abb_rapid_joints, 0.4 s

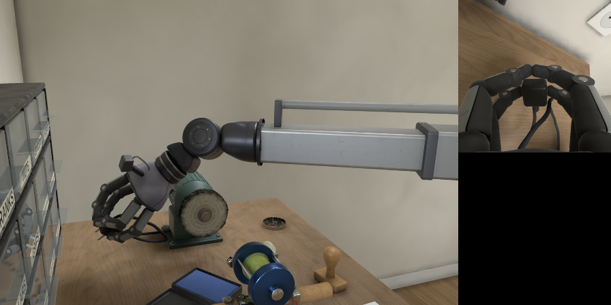R joints -59 193 240 21 -42 25, 556 974 116, 17 76 -62, 86 19 47, 0, tips 18 -9 140, 18 3 138, -18 23 146, -18 -23 145. Torso joints 789. Camera -179 974 431, 92 -31 -25, -32 -95 0
MoveAbsJ [-59.5,193.1,240.2,21.0,-41.9,25.4], vmax, fine, tool0;
g_MoveTo 0.0;
Set_thumb [18.4,-8.5,140.5];
Set_index [18.4,3.0,138.4];
Set_middle [-18.4,22.8,145.9];
Set_ring [-18.4,-22.9,145.5];
Set_torso [789.2];

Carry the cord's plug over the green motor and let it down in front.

MoveAbsJ [-59.3,192.0,239.1,22.1,-41.3,22.8], vmax, fine, tool0;
g_MoveTo 18.6;
Set_thumb [18.4,-14.9,142.6];
Set_index [18.4,11.0,141.8];
Set_middle [-18.4,7.7,141.1];
Set_ring [-18.4,-7.5,140.8];
